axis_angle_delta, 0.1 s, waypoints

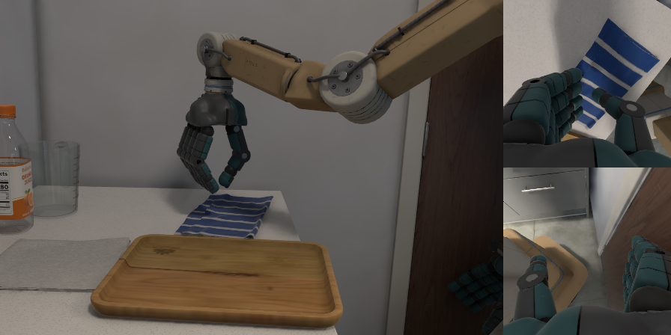R 230 -227 621, 51 42 -75, 61 -80 -3, 156, tips 0 -96 181, 43 93 184, 14 93 184, -14 93 184, -43 93 184. L 627 356 994, 2 0 -100, -38 -93 -1, 18, tips 0 23 180, 43 -21 183, 14 -21 183, -14 -21 183, -43 -21 183. Camera -154 1108 1245, 65 -73 -21, -74 -67 3

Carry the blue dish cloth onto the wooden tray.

right position: 0.0 0.0 0.0
left position: -1.2 0.8 0.2; rotation: -0.01 0.08 1.00 7.4; gripper: 2.2; thumb: 0.0 0.4 0.0; index: 0.0 -0.3 0.0; middle: 0.0 -0.3 0.0; ring: 0.0 -0.3 0.0; little: 0.0 -0.3 0.0
